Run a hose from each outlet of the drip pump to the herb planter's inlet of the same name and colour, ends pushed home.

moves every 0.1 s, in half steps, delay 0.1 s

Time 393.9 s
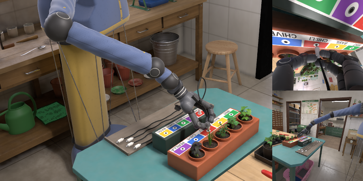C529 R562751614564574478549483585000t500486659i515514662m485503658e410634637

R498500501490500478500e471528502
R494506500491500482500t500507496i500490496
R497508503t500508495i500489495m500499499
hold
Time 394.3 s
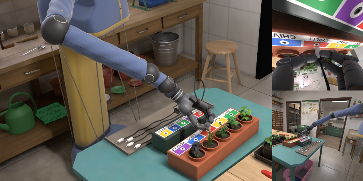C529 R562751614572565475547482586000t500486659i515514662m485503658e405638637

Rt500509495i500488495m500498499
Rt500510494i500487494
Rt500511494m500497499
Rt500512492i500486493m500496498
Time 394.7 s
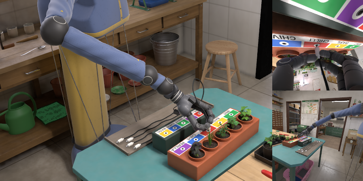C529 R562751614572565475547482586000t500487659i515514662m485502657e405638637

hold
hold
Rt500512493m500498499
hold
Rt500512492i500485493
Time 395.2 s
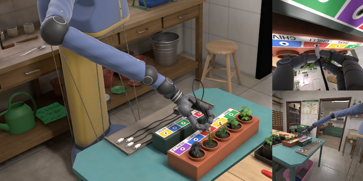C529 R562751614572565475547482586000t500487659i515514662m485500657e405638637

R497508503t500519487i500480489m500493495
R497514503t500522484i500476487m500489493
R496518506t500522484
R496524506i500475486m500490493
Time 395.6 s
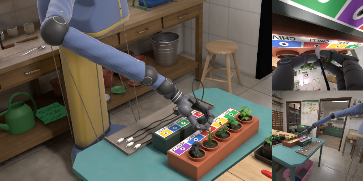C529 R562752614572564475547481586000t500488659i515515661m485499656e405639637

R494530506t500522484
R494528502e515512501
R494526502
hold
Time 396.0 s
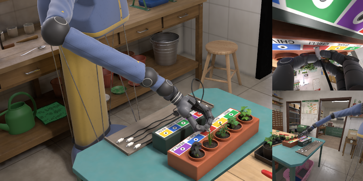C529 R562754615572564475547481586000t500488658i515515660m485498656e406639637

hold
R492528503
R491532505
R491532505
hold
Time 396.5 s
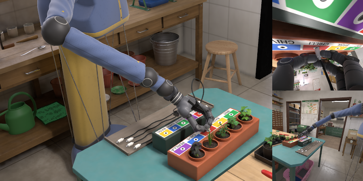C529 R562754615572564475547481586000t500488658i515515660m485498656e407640637

hold
hold
hold
hold
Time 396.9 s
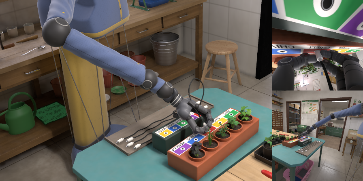C529 R561756615572564475547481586000t500490657i515515660m485498656e407640637

hold
hold
hold
R499504503t500518488i500478490m500492494
R501496502t500508495i500489496m500496497
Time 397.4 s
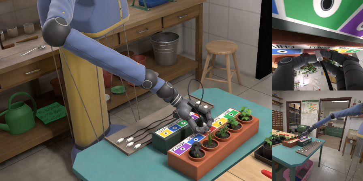C529 R561756615572564475547481586000t500490657i515515660m485498656e407640637

R500494500t500499500i500499500m500501500
Rt500498500i500501500m500502500
Rt500497500i500502500m500503500
Rt500497500i500503500m500504500
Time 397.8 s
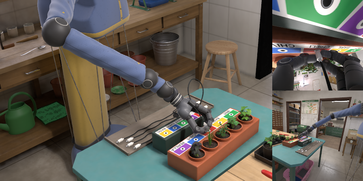C529 R561756614572565475547482586000t500487657i515517661m485500656e406640637

Rt500491500i500508499m500516502
Rt500491501i500509499m500517503
R499496504i500505499m500517503
Rt500496501i500499500
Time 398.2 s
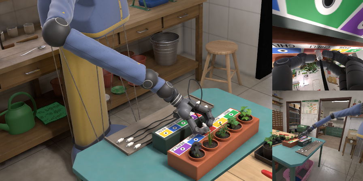C529 R562756615572565475547482586020t500478658i515525660m485516658e406640637

Rm500506502
Rm500503501
hold
hold
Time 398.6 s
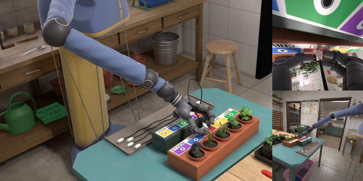C529 R562756615572565475547482586023t500476658i515522660m485521660e406640637

hold
R496494506495500498500t500499500i500501500m500501500
R492490507490502495500
R489488510487502492500
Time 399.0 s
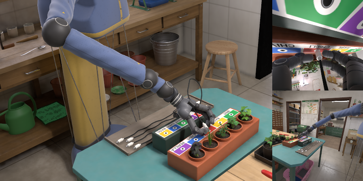C529 R561755615573563472547484587024t500476658i515523660m485522660e405640637

R491488510487502492500
R491490510487500492500
R493490509487500492500
R491492510487502492500
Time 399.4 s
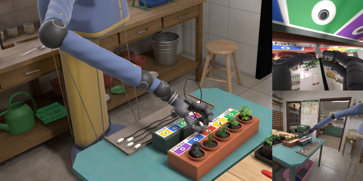C529 R559754616576556467547489588025t500476658i515523660m485523660e402642638

R491492510487502494500
R493492505
R497494503497500497500
hold
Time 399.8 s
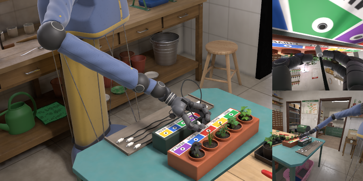C529 R558752617577551462547494588025t500476658i515523660m485523660e401643638

hold
hold
R501478502504500505500t500503500i500497500m500497500e501480497
R501458502509502507500t500502499i500498499m500499499
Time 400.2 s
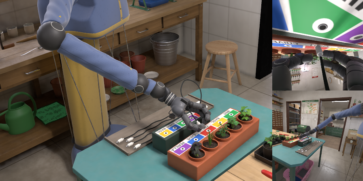C529 R558753617577551462547493588025t500476658i515523660m485523660e400642638

R501444502512502509500t500503500i500497500m500497500
R499444503512500511500t500504500i500495500m500495500
R498436505513500512500
R496430506513500512500t500503500i500495500m500495500e493460498
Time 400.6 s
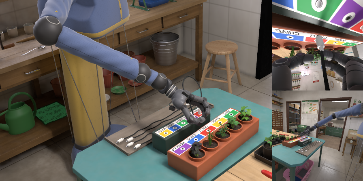C529 R558742617573559466548489587017t500480658i515519660m485519660e397635637

R496426506513502512500t500503500i500495500m500495500e495458498
R494426508513502512500t500503500i500495500m500495500e497458497
R489428517514502514500t500503500i500495500m500495500
R480432526514502514500t500504500i500495500m500495500
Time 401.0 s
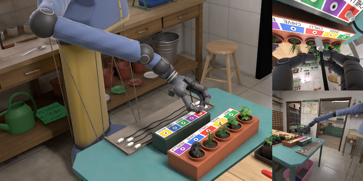C529 R556727619568568471550485585007t500483658i515513660m485513660e395626637

R469448539511504513500t500504500i500495500m500495500
R460462548508506512500t500504500i500495500m500496500
R455476554506506511500t500504500i500497500m500497500e482482504
R453484559505506509500t500504500e482486502
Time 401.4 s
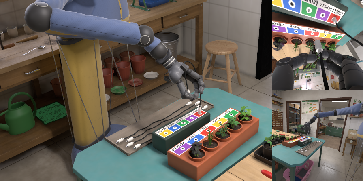C529 R548718627561575474555484582000t500487659i515508660m485508660e391621637

R452490562505506507500t500500499e478490504
R451494560505506507500t500502499i500498499m500498499
R453490559505506507500t500503498i500496498m500496498
R454490561505506509500t500505497i500495497m500495497
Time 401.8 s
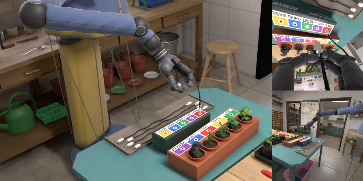C529 R538716639556579474559484579000t500490658i515506660m485506660e386619638

R452492562505506509500m500496498
R454492556503504508500t500504498i500496498e488490502
R471494538e492492501
R489492517503500501500m500498499e492498501
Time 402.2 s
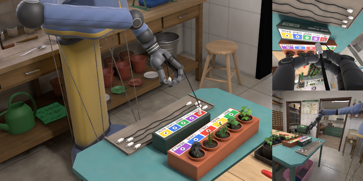C529 R528716650551582473563486576000t500492657i515504659m485503658e385617638

Re489506500
hold
Ri500496499
hold
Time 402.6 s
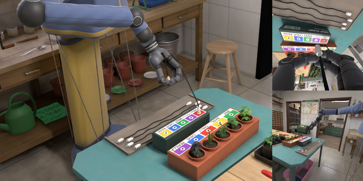C529 R528716651549583473564486576000t500492657i515504659m485503658e385617638

hold
Rt500504498m500497499
hold
hold
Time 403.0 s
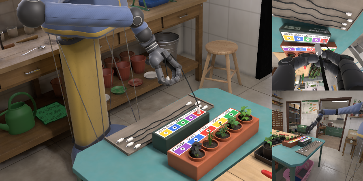C529 R528716651549583473564486576000t500491657i515503659m485503659e385617638

hold
Rt500505498
hold
Ri500496498
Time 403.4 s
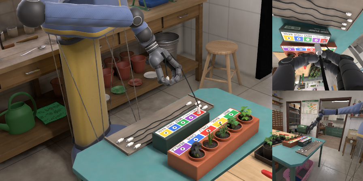C529 R528716651549583473564486576000t500492658i515503659m485503659e385617638

hold
Rm500497498
hold
hold
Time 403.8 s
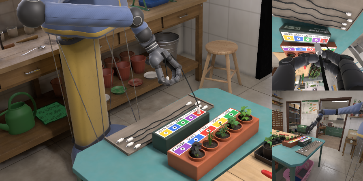C529 R528716651549583473564486576000t500492658i515503659m485503659e385617638

hold
hold
hold
hold
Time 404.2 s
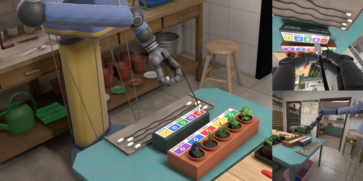C529 R528716651549583473564486576000t500492658i515503659m485503659e385617638

hold
hold
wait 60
R502502506
R506512506t500503498i500498499m500499499
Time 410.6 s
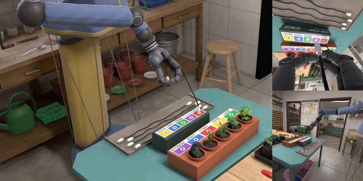C529 R528716651550583474564486576000t500492658i515503659m485503659e386618638

R506518506t500495500i500507500m500508500
R508522504t500497501m500506501
R507522502t500489502i500515501m500514501
R508522504t500497501i500506501m500505501
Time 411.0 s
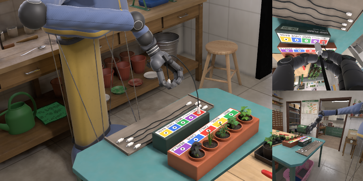C529 R530722651550582474563485576005t500485659i515513660m485512660e387620638

R508520506t500490500i500511500m500511500
R506520506t500497500i500503500m500503500
R503510503t500489500i500510500m500511500
R501500502t500484500i500516500m500516500
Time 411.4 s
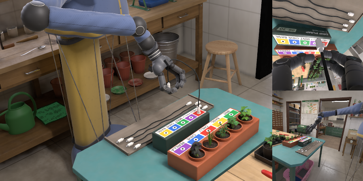C529 R531726652551582475563485576017t500479659i515519660m485518660e389622637

Rt500484502i500517502m500517502
Rt500489501
Rm500506501
Ri500502500
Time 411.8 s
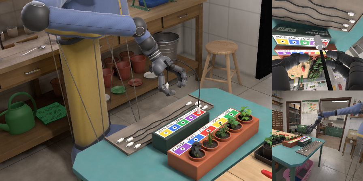C529 R531726651551582475563485576049t500463660i515535662m485535662e389622637

hold
hold
hold
hold
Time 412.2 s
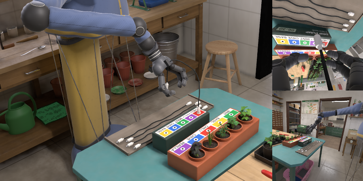C529 R531726651551582475563485576050t500463660i515536662m485536662e389622637

hold
hold
hold
hold
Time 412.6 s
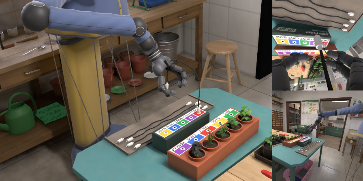C529 R531726651551582475563485576050t500463660i515536662m485536662e389622637

hold
hold
hold
hold
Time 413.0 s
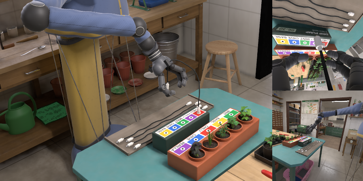C529 R531726651551582475563485576050t500463660i515536662m485536662e389622637

hold
hold
hold
R499496498500488506500e500488500
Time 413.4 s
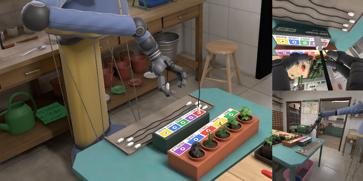C529 R531726651551583475562485577050t500463660i515536662m485536662e389622637

R500494494500474513500i500499499
R501494491502468516500
R500496494502468516500
R500494494502470516500
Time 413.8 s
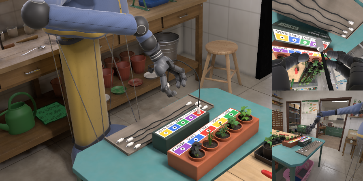C529 R531726650546588486546490588049t500463660i515535661m485536662e390619637

R501494491502470516500t500501500m500499500
R501494491500468517500t500501499m500499499
R500496494500468517500
R500496494502470516500t500500499
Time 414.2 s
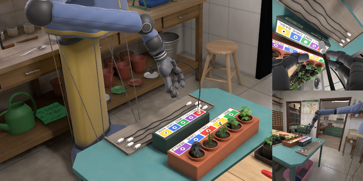C529 R531725648537593496525494597048t500464659i515535661m485535661e396616637

R501496491502470516500
R502494493502470516500e547478500
R502494493500470517500
R502494493499468515500
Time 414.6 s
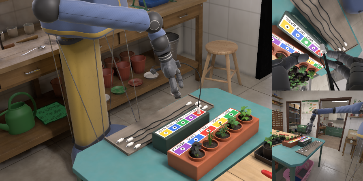C529 R531725645526596504503495600048t500464659i515535661m485535661e404612637

R502496493502468516500
R500496494502470516500t500502500i500498500m500498500
R502496493500470517500t500500501i500500499m500501500
R502496493500470517500t500502500i500498500m500498500
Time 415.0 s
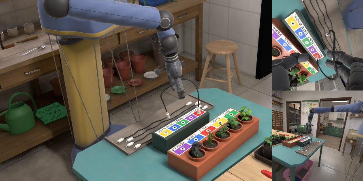C529 R531725643511599510477492597047t500464659i515534660m485534661e416608638

R502496493500470517500t500499500i500501500m500501500
R502496495500468517500t500502499i500499499m500499499
R501496496499470515500t500504498i500497498m500497498e569478514
R501496497499482509500t500506498i500495498m500495498
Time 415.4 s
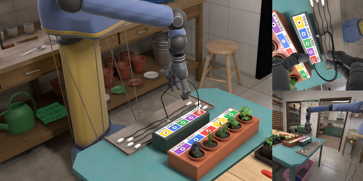C529 R531725641498599512458489590043t500467658i515532659m485532659e429604640

Rt500499500i500500501m500501500
Ri500502501m500502501
hold
hold
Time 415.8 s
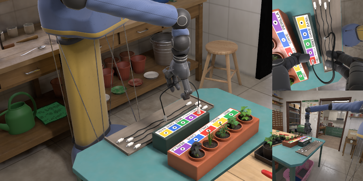C529 R531725641497599511457488590045t500465658i515533660m485533660e431603641

hold
R499496504
hold
hold
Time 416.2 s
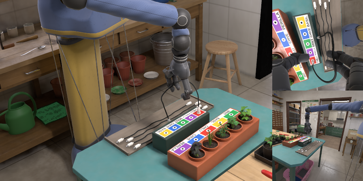C529 R531725641497599511457489590046t500465658i515533660m485533660e431603641

hold
hold
hold
hold
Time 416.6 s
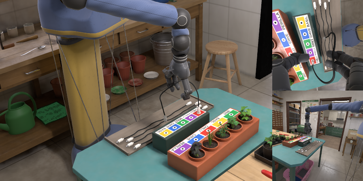C529 R531725641497599511457489590046t500465658i515533660m485533660e431603641

hold
hold
hold
hold
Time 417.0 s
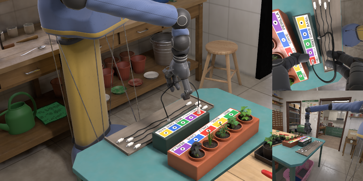C529 R531725641497599511457489590046t500465658i515533660m485533660e431603641

hold
hold
hold
hold
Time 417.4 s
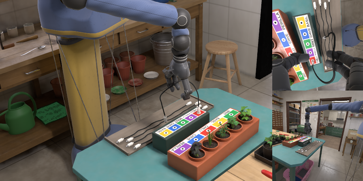C529 R531725641497599511457489590046t500465658i515533660m485533660e431603641

R498496518497512499500t500501500i500498500m500498500
R495494534497522497500t500503500i500495500m500495500
R492492539496526495500
R492492539496526495500t500506500i500495500m500495500
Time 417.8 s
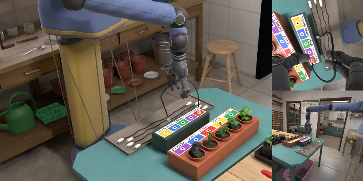C529 R530724646501600509469491595040t500467658i515530660m485530660e426604640

R494494538496528495500i500495500m500495500
R497494539496526495500t500504500i500495500m500495500
R495496540496526495500t500503500i500495500m500495500
R494494538496526495500t500503500i500495500m500495500
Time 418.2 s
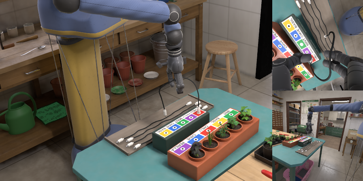C529 R529724654506600505489496599030t500472658i515525660m485524660e422606639

R494492538496526495500t500503500i500495500m500495500
R495492540498526494500t500503500i500495500m500495500
R495494540498526494500t500504500i500495500m500495500
R494494538496526495500t500504500i500495500m500495500e489502498
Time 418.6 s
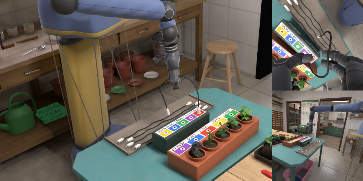C529 R528723663511599500511498599019t500477659i515518660m485518660e418607638

R492494539496526495500t500504500i500495500m500495500e498498501
R494494538496524495500t500504500i500495500m500495500
R498494524497516497500t500504500i500495500m500495500
R499496509t500504500i500495500m500495500
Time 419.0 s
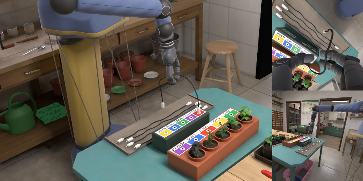C529 R528722668514599496525501597010t500481659i515513660m485513660e419607638

Rt500505500i500495500m500495500
Rt500505500i500495500m500495500
Rt500505500i500495500m500495500
Rt500505500i500495500m500495500
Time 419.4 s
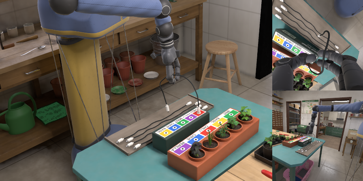C529 R528723668514599496525501597000t500486659i515508660m485507660e419607638

Rt500505500i500495500m500495500
Rt500505500
Rt500505500m500498500
Rt500505499
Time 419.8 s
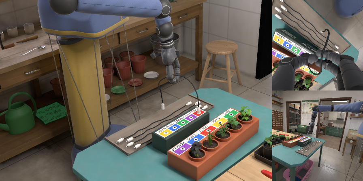C529 R528723668514599496525501597000t500491660i515504661m485504661e419607638

Rt500501499i500498499
Rt500503497i500496498m500497498
Rt500504496i500495497m500495497
hold
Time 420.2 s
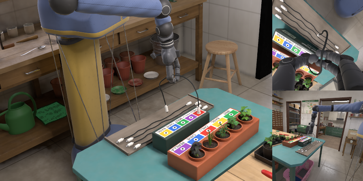C529 R528723668514599496525501597000t500491659i515504661m485504660e419607638

Rm500496498
Rt500504498
hold
hold
